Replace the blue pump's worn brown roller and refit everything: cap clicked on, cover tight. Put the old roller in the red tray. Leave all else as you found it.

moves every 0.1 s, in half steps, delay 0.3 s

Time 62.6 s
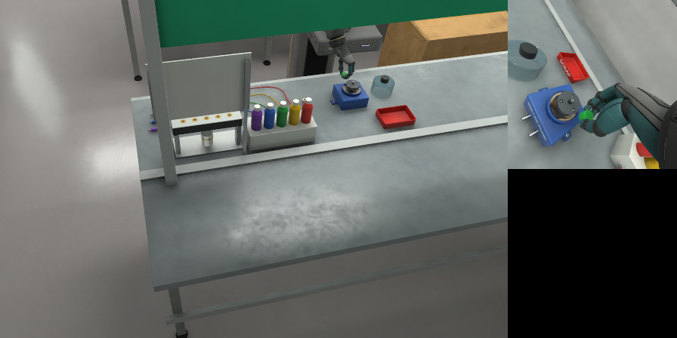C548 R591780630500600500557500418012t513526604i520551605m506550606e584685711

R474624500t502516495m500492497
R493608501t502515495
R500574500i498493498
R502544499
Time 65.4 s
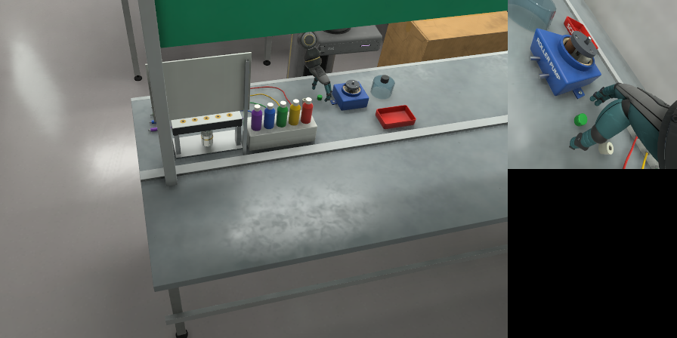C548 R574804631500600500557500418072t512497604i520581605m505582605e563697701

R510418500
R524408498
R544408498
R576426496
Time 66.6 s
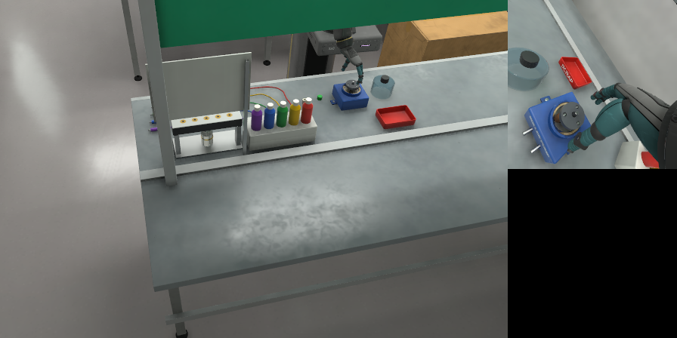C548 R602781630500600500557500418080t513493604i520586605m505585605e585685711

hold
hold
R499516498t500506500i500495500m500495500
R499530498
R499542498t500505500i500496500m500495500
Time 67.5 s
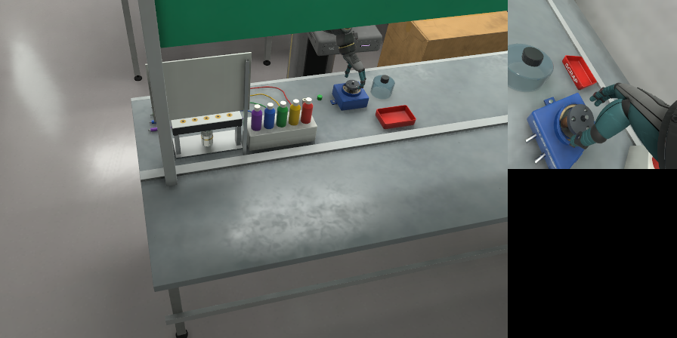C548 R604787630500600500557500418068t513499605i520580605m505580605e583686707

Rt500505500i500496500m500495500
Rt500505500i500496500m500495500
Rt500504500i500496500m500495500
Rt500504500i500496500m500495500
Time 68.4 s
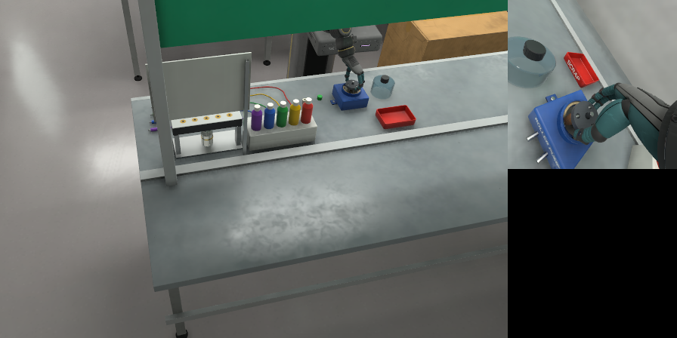C548 R604790630500600500557500418050t513508605i520570606m505570605e580688705

Rm500494499
R500496500t500511499i499494500m500493499
R500482500
R499466498
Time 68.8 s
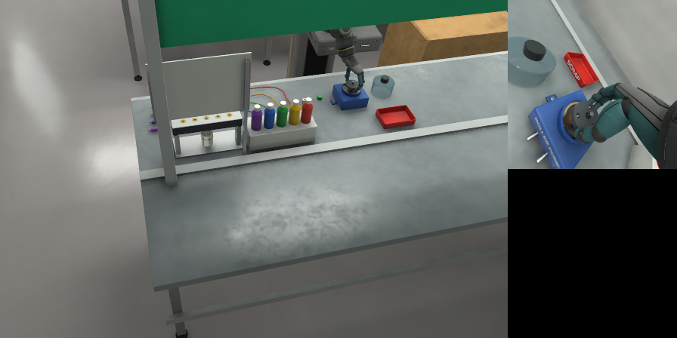C548 R604790630500600500557500418048t513509604i520570606m505569605e580688705

R495454494
R486450488
R467458478
R449470464
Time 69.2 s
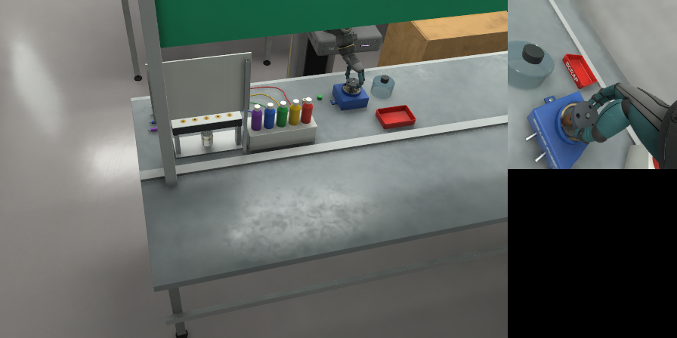C548 R604786630500600500557500418047t513509604i520570606m505569605e582687706

R422482444
R400496429
R388522420
R393554427
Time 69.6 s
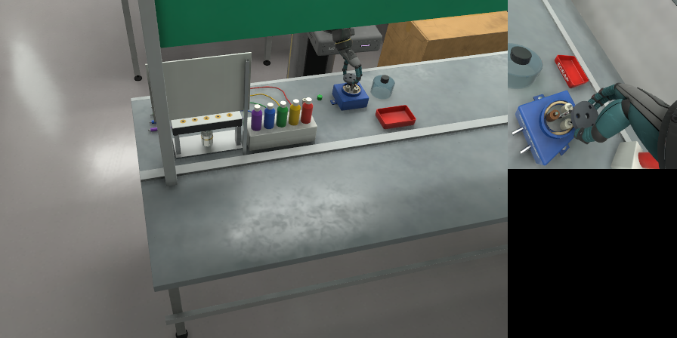C548 R598780625500600500557500418047t513509604i520570606m505569605e584686708

R421594445
R454622468
R480626485
R496608495
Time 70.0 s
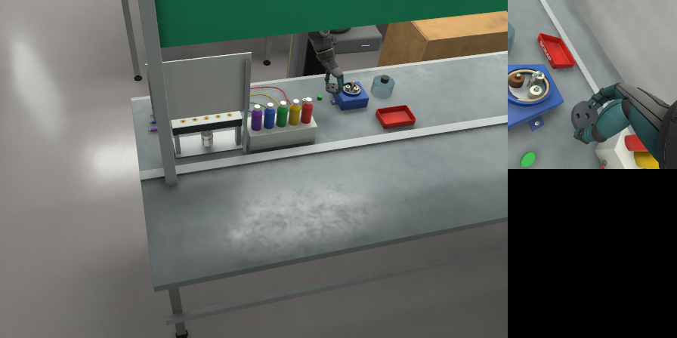C548 R579784613500600500557500418047t513509604i520570606m505569605e574693698

R500574500
R501544502
R500520500
hold
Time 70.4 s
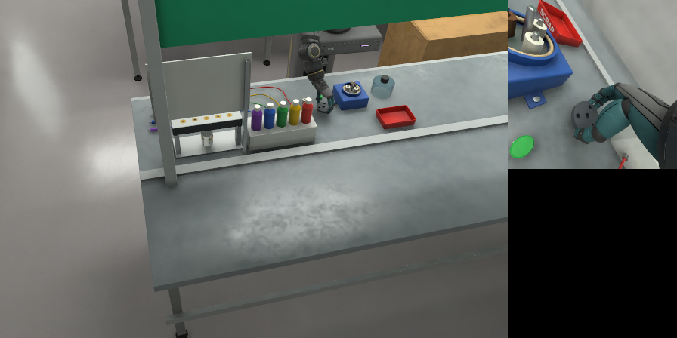C548 R575805610500600500557500418047t513509604i520570606m505569605e565705689

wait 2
R500500500500502500500t501506500i500497500m500497500
R500500500500504500500t500501500i500500501m500499500
R500500500500502500500t500499500i500501500m500501500
R502498499500498500500t500499500i500502500m500502500
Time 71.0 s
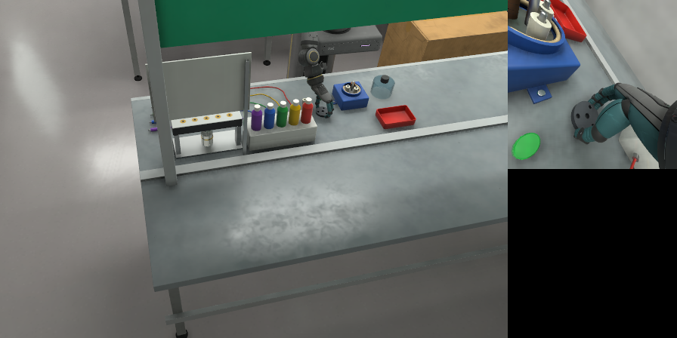C548 R575809610500600500557500418047t513509604i520570606m505569605e562709687

R502490499t500498500i500503500m500502500
R502480499t500497500i500503500m500503500
R500476500t500494500i500506500m500507500
R500476500i500504499
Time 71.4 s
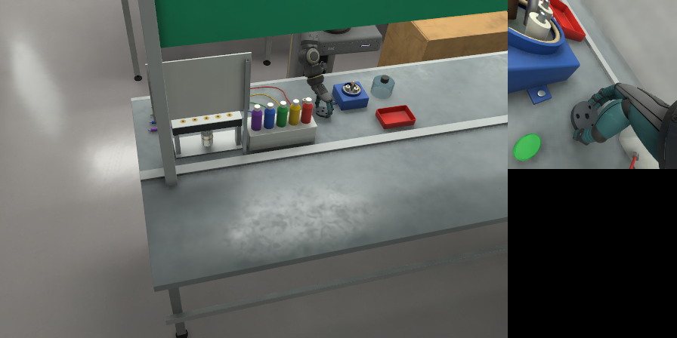C548 R575808610500600499556499417051t513507605i520571606m505570605e562709687

R500484500
hold
hold
hold
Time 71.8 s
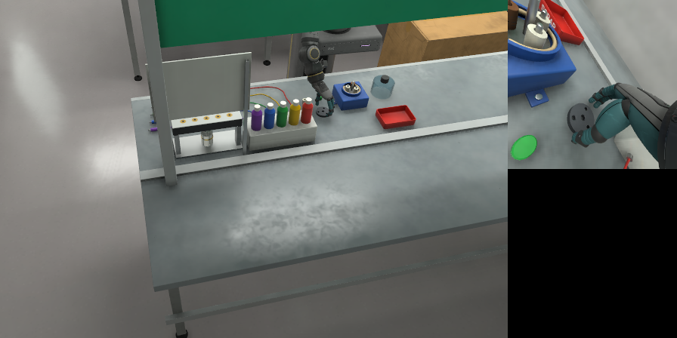C548 R575805610500600499557499418061t513502605i520577606m505576606e563707688

R500478500t500503500i500497500m500497500
R500456500500498500500t500508500i500494500m500492500
R505424503500494500500t500505500i500494500m500495500
R514406512500490500500t500504500i500494500m500495500
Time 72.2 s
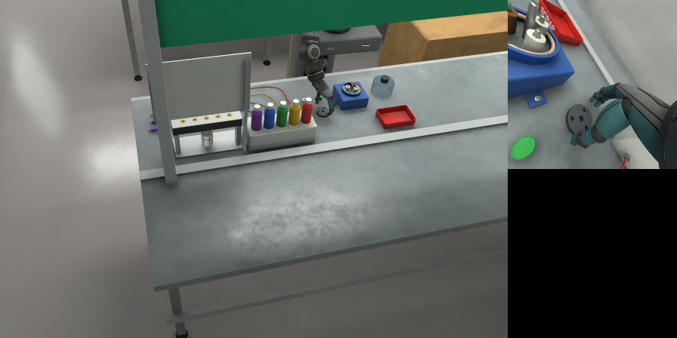C548 R575804610500600499557499418063t513501605i520577605m505578605e564706689

R531396526502478499500t500504500i500496500m500496500
R552404543503466500500t499500500i500499500m500499500
R577428564503446500500t500505500i500497500m500498499
R602456583500430500500t500501500i500499500m500498500
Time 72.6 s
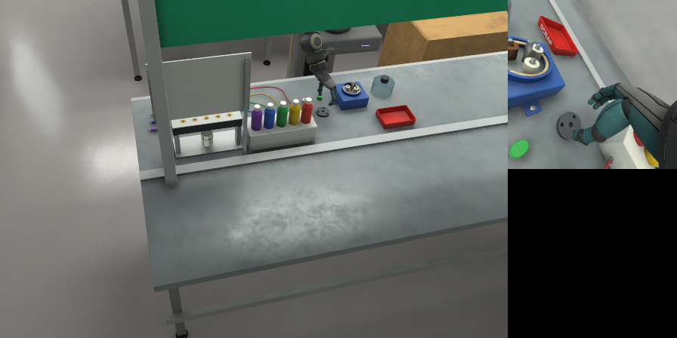C548 R577791611500600499560499420050t513507605i520570605m505571606e568700692

R609484592502422499500t500502500i500499500m500498500
R607500589502426499500
R583512569502442499500
R557518546502460499500
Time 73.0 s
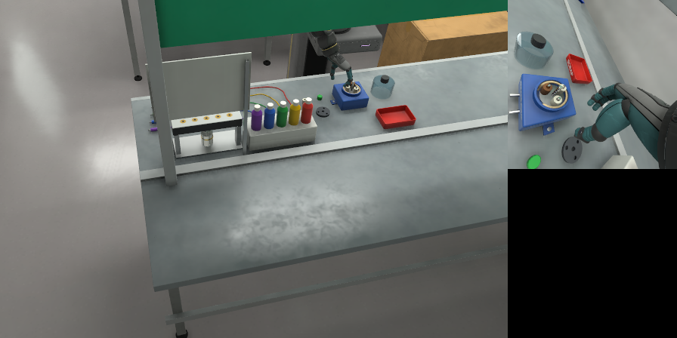C548 R590779622500600499582500443044t513510605i520567605m505568605e574692700

R529516523502478499500
hold
hold
R500500500
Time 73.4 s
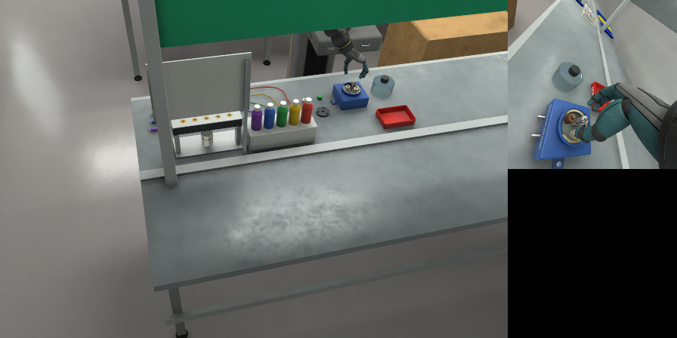C548 R604781634500600500596500473044t513511605i520567605m505567605e577690702

R500500500500500500500
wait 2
R500510500t500504500i500495500m500495500
R500524500500502500500
R502540499t500504500i500495500m500495500
R502546499500504500500t500504500i500495500m500495500
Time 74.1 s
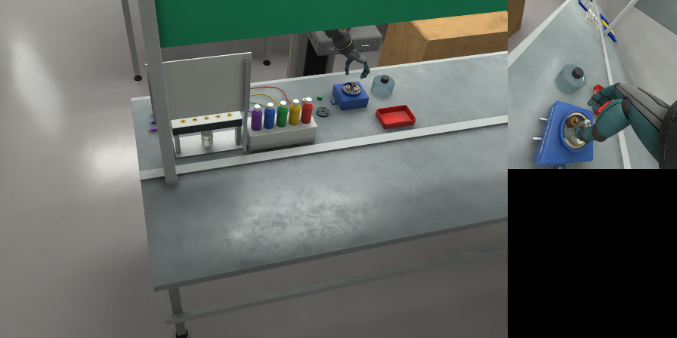C548 R605782634500600500597500475044t513511605i520567605m505567605e577690702

R502544499500504500500t500504500i500495500m500495500
R500536500t500504500i500495500m500495500
R500522500t500505500i500495500m500495500
Rt500505500i500495500m500495500
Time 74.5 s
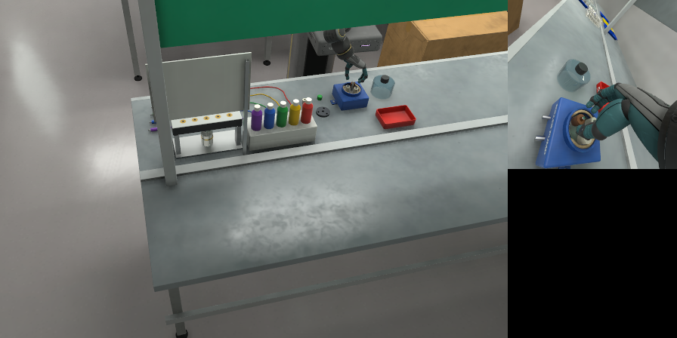C548 R605788634500600500597500474032t513516605i520560605m505560605e575692699

Rt500505500i500495500m500495500
Rt500505500i500495500m500495500
Rt500505500i500495500m500495500
Rt500505500i500495500m500495500
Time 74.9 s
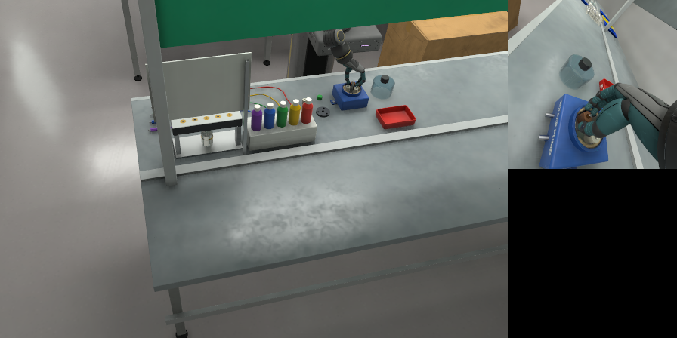C548 R605792634500600500596500473020t513521605i520554605m505554605e573694697

Rt500502499i500499499m500499499
Rt500506498i499498499m500497498
Rt501511496i499496498m500495497
Rt501513496i499494498m500494497
hold
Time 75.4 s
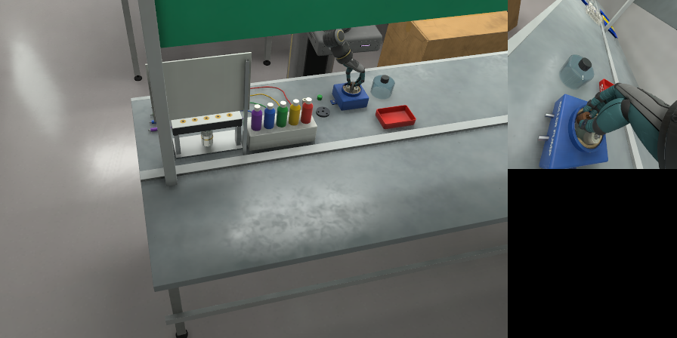C548 R605792634500600500596500473013t513525605i520550606m505550606e573694697

R500498500
R500482500
R500462500
R502444499500502500500
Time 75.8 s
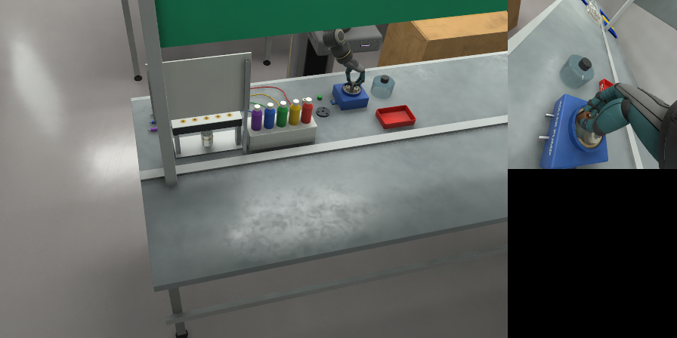C548 R605792634500600500596500473011t513526604i520550605m505550605e573694697

R503434495500504500500
R516438485500514500500
R535448470500524500500
R563466450500542500500
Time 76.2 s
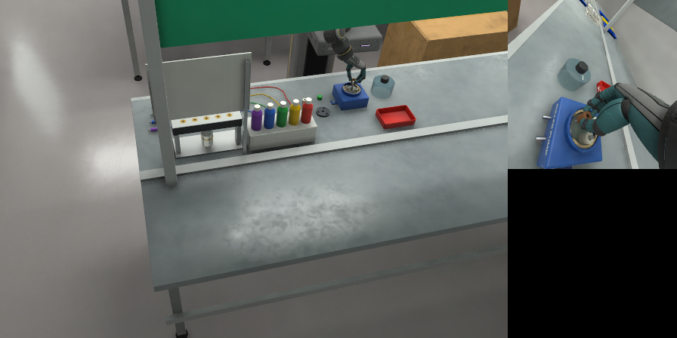C548 R605787634500600500596500473011t513526604i520550605m505550605e575692700

R586478431500556500500
R604488415500570500500
R613498407500578500500
R616512405499580498500
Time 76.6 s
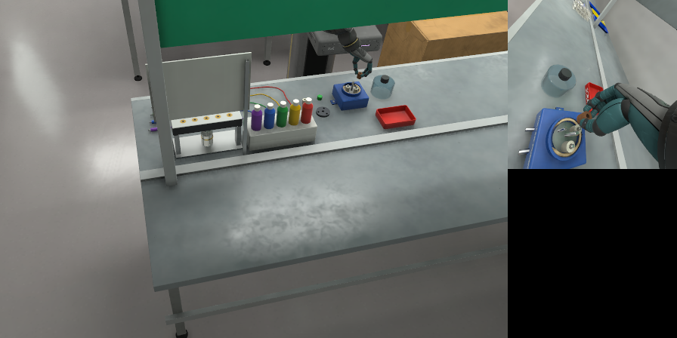C548 R611778630500600500592500460011t513526604i520550605m505550605e580689703

R613526407497576500500
R599552422494564499500
R578576438496550501500
R547582463496532501500
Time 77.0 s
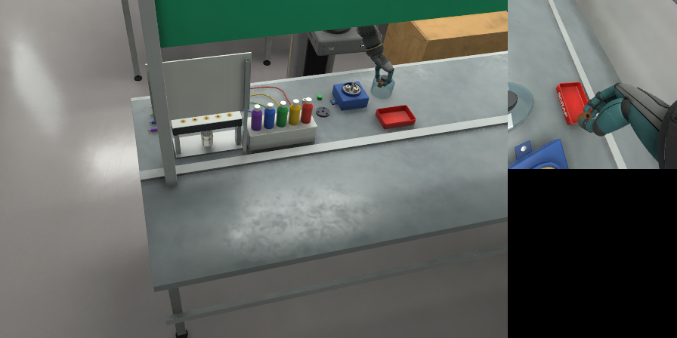C548 R629777615499600502566502425011t513526604i520550605m505550605e591690696

R522570480
R505544493
Rt500509497m500496498
Rt500507498i499495499m500496499
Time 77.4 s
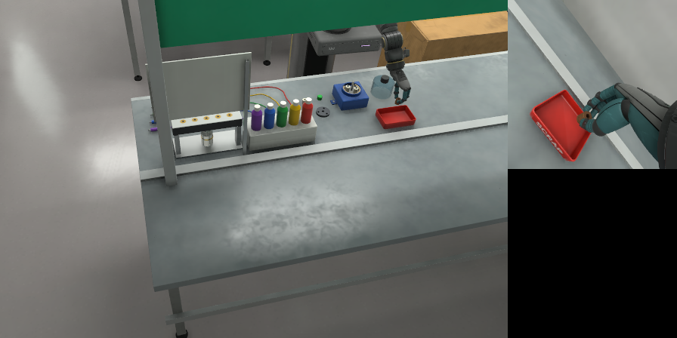C548 R643788603500600501539501408010t513526604i520550605m505550605e609698688

hold
Rt500508498
hold
R498500501500502500500
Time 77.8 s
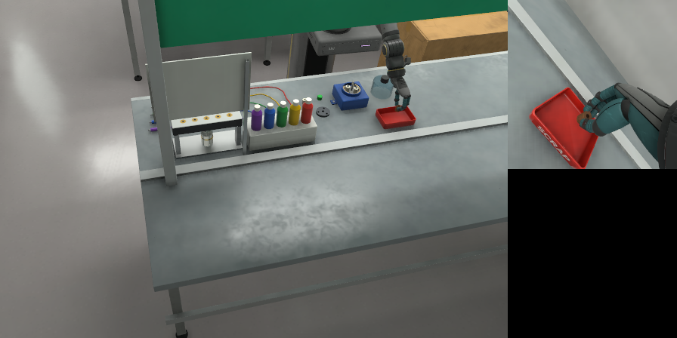C548 R644794602500600500536500407011t513526604i520550605m505550605e612700686

hold
hold
R499498498
R499500498
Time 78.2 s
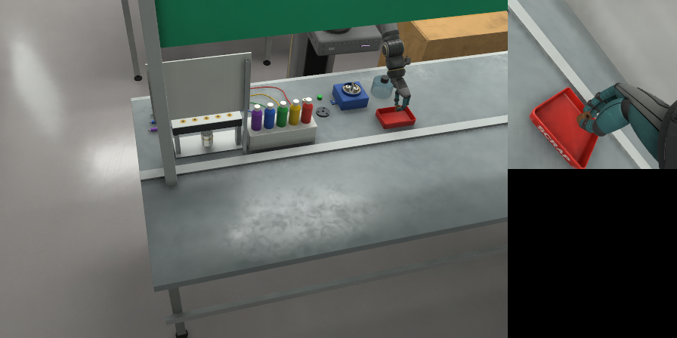C548 R644794602500600500536500407011t513526604i520550606m505550605e612700686

R499514498
R499530498
R500546500
R500552500
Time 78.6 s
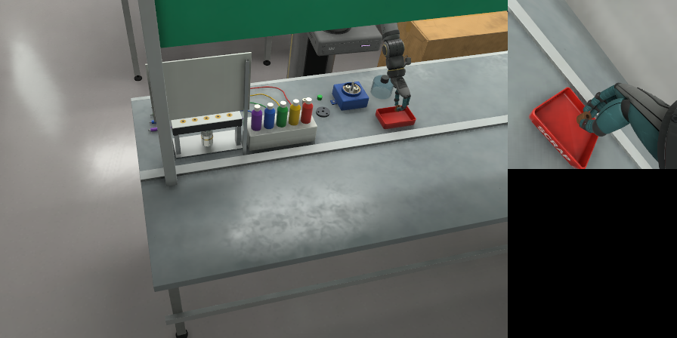C548 R644794602500600500536500407011t513526604i520550606m505550605e612700686

R498546501
R497532500
hold
hold
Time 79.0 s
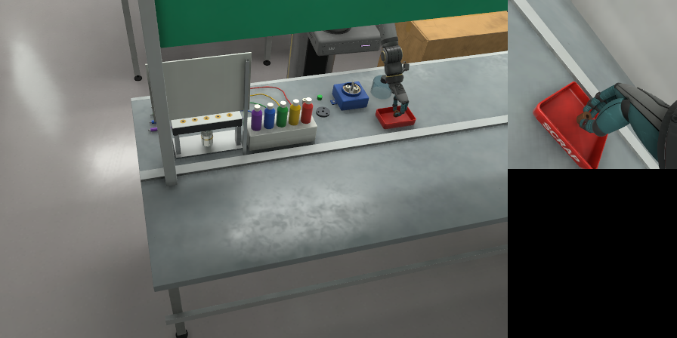C548 R644802602500600500536500407011t513526604i520550606m505550605e613703683

R500500500
hold
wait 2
R499498498500502500500t501505499i499498499m500498499
R499498498500504500500t500501500i500499500m500499500
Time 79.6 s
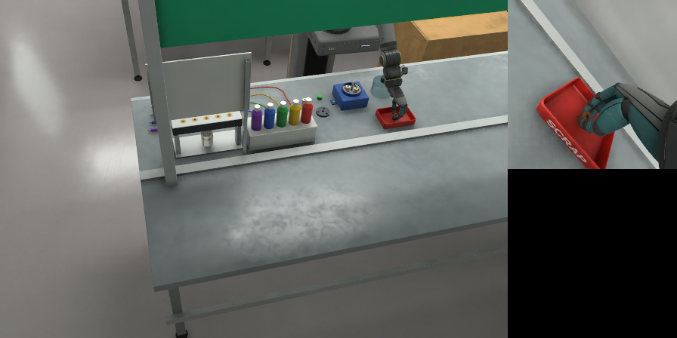C548 R644805602500600500536500407011t513526604i520549606m505550605e613705681

R500498500500502500500t500499500i500501500m500501500
R500496500500498500500t500499500i500502500m500502500
R498486501500496500500t500498500i500502500m500502500
R497474500t500498500i500503500m500503500
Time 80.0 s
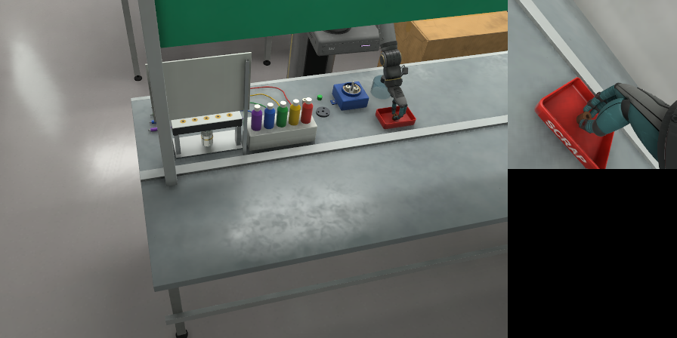C548 R644804602500600500534500406013t513525605i520550606m506550606e613705681

R498466501t500493500i500509500m500509500
R500466500t500488500i500514500m500514500
R500476500t500489500i500513500m500513500
Rt500494500
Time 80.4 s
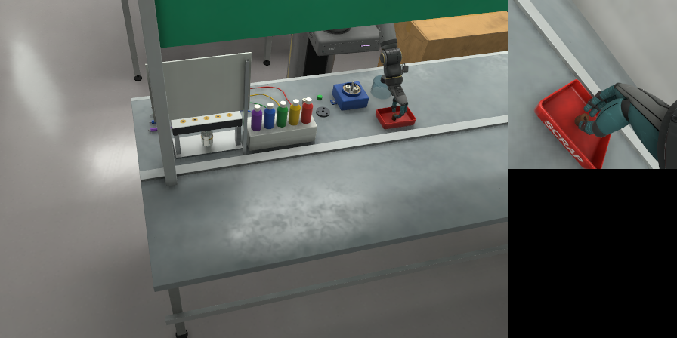C548 R644802602500600500536500407018t513522605i520553606m506553606e613704682

hold
hold
hold
R497478500498506491500t500499500
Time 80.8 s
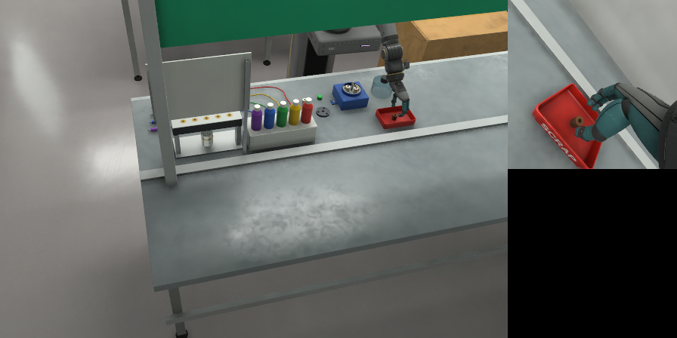C548 R644798602500600500536500407043t513511605i520567606m506568606e612702684

R491456502495512481500
R474422506489528463500
R452402513483542450500
R417406520477558442500
R388424530471566441500e390454567
